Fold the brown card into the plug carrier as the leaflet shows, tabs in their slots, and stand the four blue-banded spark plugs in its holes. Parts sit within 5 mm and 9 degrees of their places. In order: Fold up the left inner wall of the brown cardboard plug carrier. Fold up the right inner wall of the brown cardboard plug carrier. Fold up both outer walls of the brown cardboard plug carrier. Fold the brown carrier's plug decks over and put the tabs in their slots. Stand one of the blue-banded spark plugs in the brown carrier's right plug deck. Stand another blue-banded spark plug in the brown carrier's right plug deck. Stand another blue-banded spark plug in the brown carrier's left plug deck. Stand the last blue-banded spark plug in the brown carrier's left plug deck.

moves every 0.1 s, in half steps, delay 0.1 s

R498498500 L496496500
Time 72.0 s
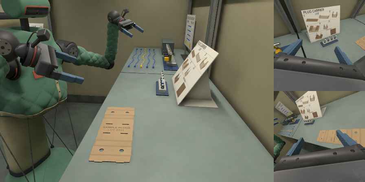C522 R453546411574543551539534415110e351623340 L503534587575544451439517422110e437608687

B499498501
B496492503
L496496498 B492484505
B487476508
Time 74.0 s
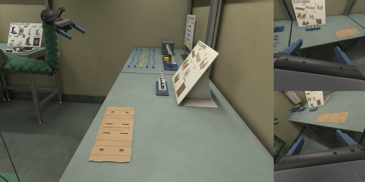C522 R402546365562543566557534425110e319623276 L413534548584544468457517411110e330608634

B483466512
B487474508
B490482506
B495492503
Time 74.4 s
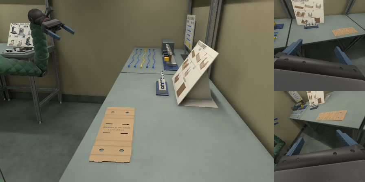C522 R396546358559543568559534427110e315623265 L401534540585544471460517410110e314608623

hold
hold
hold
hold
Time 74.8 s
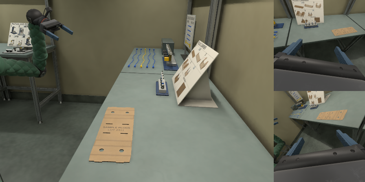C522 R395546358559543568559534427110e314623264 L401534541585544471460517410110e311608621

R500500498500502500460 L498494496498500498460
R526510505496506502460 L520494493490498492460
R553520515494512504460 L542496492481496485460
R579530522490516506460 L553498488475496483460
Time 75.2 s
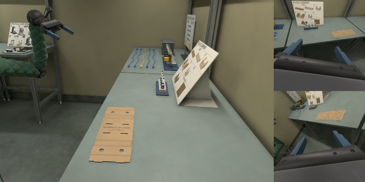C522 R399548358561545566557533425078e315622264 L403533540587539470462514409098e312609621

R593538524488520505466e563490523 L553496486471494479460
R597540525488522505500e569496531 L551496484471494477467
R597542525488522505500e572498537 L549498480469494477500
R595542524488522505500 L547500478471494479500
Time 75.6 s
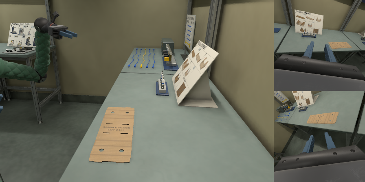C522 R419556364567553553544529415036e327620268 L415534537592520467467500406036e312617617

R597546525488524505500 L547504474471494479500e515542477
R597546523486524505500 L549508470477494485500
R595548522486524505500 L554516466484494493500
R593548522488524505500 L564528457496494508500
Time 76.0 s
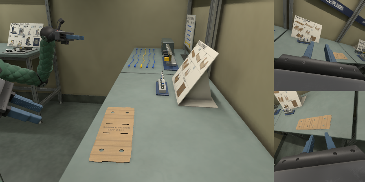C522 R439566369571560536529522407036e342619276 L426536532595504470470486406036e316625613

R587548522488524505500 L569538447505496520500e546398536
R575542518490520506500 L558536449507496522500e542380542
R561536515490516504500 L546532456507496518500
R553530513492514502500 L540530460505496516500
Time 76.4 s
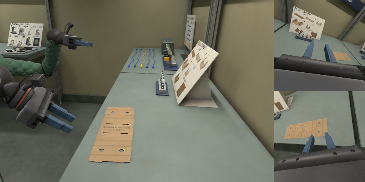C522 R457576373572566520514515402036e354618285 L440544522595516473475484404036e325609618

R546526510494514502500 L536524464505498514500e531392521
R538526508494512504500 L527524469503498512500e529426511
R534520508494510502500 L521520473504498510500e547488488
R534520508494510502500 L521520473504498510500e568546465
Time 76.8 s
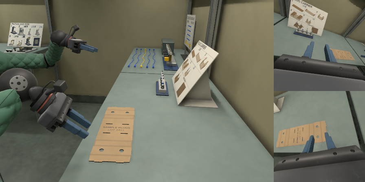C522 R466582376572568510505510401036e360618291 L447550514594525476479485403036e331590622

R532522507496510502500 L525522471504498510500e578572450
R534524508496508502500 L532532459503498512500e591574436
R534524508494508502500 L541540446505498516500
R526518505496508502500 L547548434507496518500
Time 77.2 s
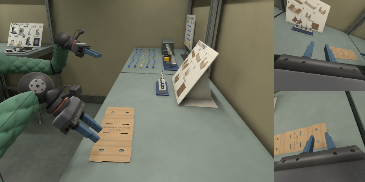C522 R474588378571570503498507400036e365618296 L454556508592534478482486403036e346600613

L550552426507496518500e604536423
R500498500 L550558422507496520500e598530420
L548556424507494520500e590530420
L546558424507494522500
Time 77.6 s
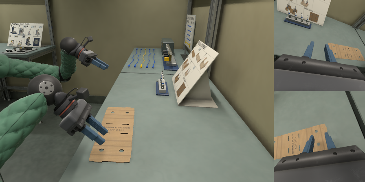C522 R477590378571570500495505400036e367618299 L465568492586547483486489402036e366608598

L546560426507494524500
L546560426507496524500
L546558426507496524500
L537548436507496520500
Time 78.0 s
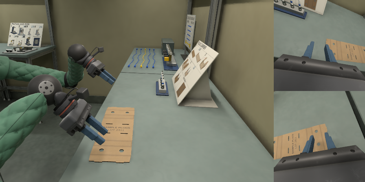C522 R477590378571570500495505400036e367618299 L475582477577562489492492401036e383613580

L528538447505496516500
L518522467504496510500
L507508484
hold
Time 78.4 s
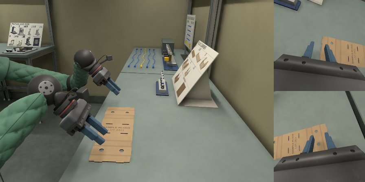C522 R477590378571570500495505400036e367618299 L481589467571571493495495400036e393615567

hold
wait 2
R498496498 L496494498
R496494496
hold
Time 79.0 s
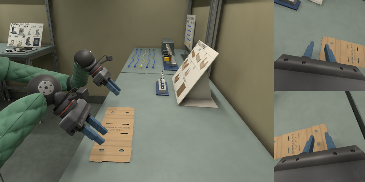C522 R477589378571570500495505400036e367618299 L481589467571570493495495400036e393615566

hold
hold
R510520490500498500500 L505518482
R521542483 L514540467
R525556477500498502500 L518554459500498502500
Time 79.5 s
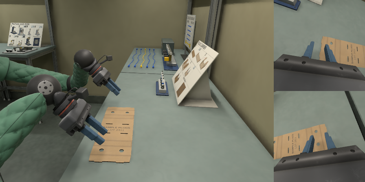C522 R477590378571570501495505400036e366618298 L481590466571570493495495400036e393616565

R523554481500498502500 L518554463
R515546489500498500500 L509546472498498500500
R506532494 L503536486
R498516498 L498516496
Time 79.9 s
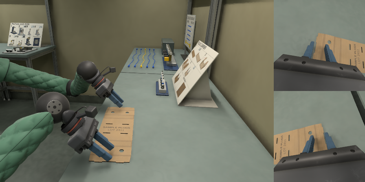C522 R482602374570571501497505400036e363622297 L485602459570571494497495400036e394621560

hold
R498500500 L498498500
hold
hold
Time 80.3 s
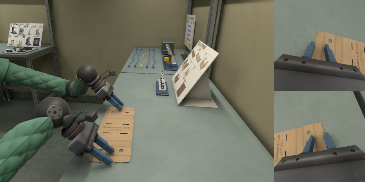C522 R482604374571571502497505400036e362623297 L485604458570571493497494400036e393623560

hold
R498500504502500500500 L498498492498500500500
R498500510 L499498486496500500500
R498500510502500500500 L499498482496500500500
R500500508 L499496482500500500500
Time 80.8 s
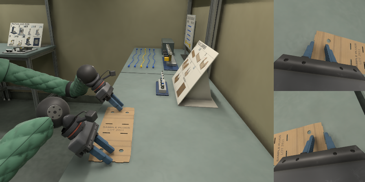C522 R482604375571570502497506400035e362624297 L485604457570571492497493400037e393623559

R500500506 L497494482514500499500
L497492482526502499500e533460484
L497490482534502500500e540434492
L497490484534502500500e542424492
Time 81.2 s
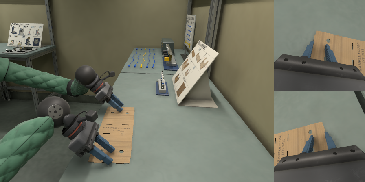C522 R482604375571570502496506400038e362624297 L485604456571571502497506400039e397619557

L497486484524502499500e532440492
L497486486e520458495
L496484496492502502507e503470516
L496488510478504501500e488476535
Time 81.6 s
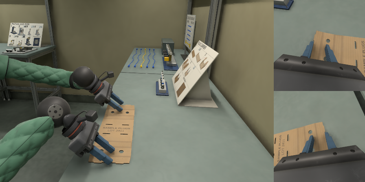C522 R482604374571570501496506400038e362624297 L485601455571569513498521402039e403605557

L497498520470502501500e472500549
L499510524468502501500e464520544
L499518516470500501500
L498516504476500501500
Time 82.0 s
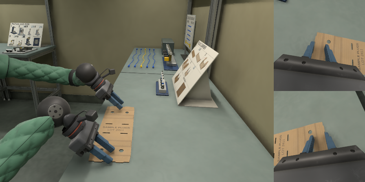C522 R482604375571570502497507400037e362624298 L485602458570571498496500400036e398604566

R498500500 L498508490
L499498484
L497496480506500498500
L497492478512500499500
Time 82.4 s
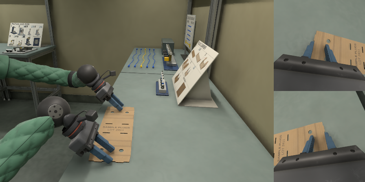C522 R482604375571570502497507400037e362624298 L485604457570571493497493400037e396607568

L497488476518502499500
L497484474518502499500
L495480472500502500500
L495478470480502501500
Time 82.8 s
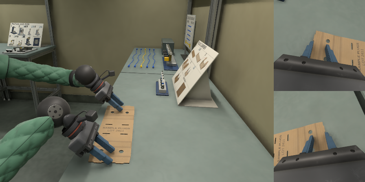C522 R482604374571570501496506400039e362624297 L485602455571571502498505400041e400604564

R497500512502498500507 L496482468478502501505
L494490462484504501500
L496500460
L497508472
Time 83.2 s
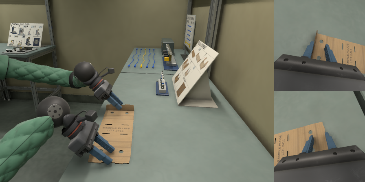C522 R482604375571570501496506400039e362624297 L485599449570571493497494400037e401606561

L497514476500500500500
L497518480502500500500
L499518486
L498514494
